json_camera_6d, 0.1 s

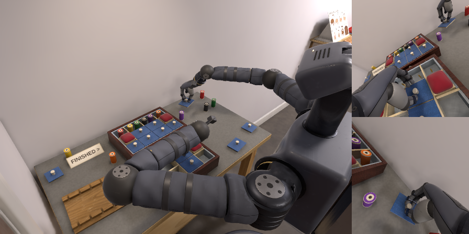R 62 -99 1305, 0 80 61, -84 -33 43, 4, tips 15 35 124, 24 55 126, 6 53 125, -10 42 56, -21 42 51. L 18 140 947, 4 75 66, 72 44 -54, 28, tips 15 -25 124, 24 -68 125, 6 -67 125, -10 -41 61, -22 -40 55. Base. Camera 776, 0 -80 -60
{"right": {"position": [0.062, -0.099, 1.305], "rotation": [-0.546, 0.507, -0.667, -0.838, -0.331, 0.433], "gripper": 0.004, "thumb": [0.015, 0.035, 0.124], "index": [0.024, 0.055, 0.126], "middle": [0.006, 0.053, 0.125], "ring": [-0.010, 0.042, 0.056], "little": [-0.021, 0.042, 0.051]}, "left": {"position": [0.018, 0.140, 0.947], "rotation": [0.695, -0.496, 0.521, 0.718, 0.442, -0.538], "gripper": 0.028, "thumb": [0.015, -0.025, 0.124], "index": [0.024, -0.068, 0.125], "middle": [0.006, -0.067, 0.125], "ring": [-0.010, -0.041, 0.061], "little": [-0.022, -0.040, 0.055]}, "base": [0.000, 0.000, 0.000]}

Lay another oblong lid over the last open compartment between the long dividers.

{"right": {"position": [0.053, -0.101, 1.253], "rotation": [-0.567, 0.499, -0.655, -0.824, -0.337, 0.456], "gripper": 0.000, "thumb": [0.017, 0.047, 0.121], "index": [0.023, 0.048, 0.124], "middle": [0.005, 0.050, 0.124], "ring": [-0.011, 0.042, 0.056], "little": [-0.021, 0.042, 0.051]}, "left": {"position": [-0.010, 0.126, 0.932], "rotation": [0.772, -0.439, 0.460, 0.634, 0.486, -0.601], "gripper": 0.028, "thumb": [0.015, -0.026, 0.124], "index": [0.023, -0.069, 0.126], "middle": [0.006, -0.069, 0.126], "ring": [-0.010, -0.041, 0.063], "little": [-0.022, -0.040, 0.057]}, "base": [0.000, 0.000, 0.000]}
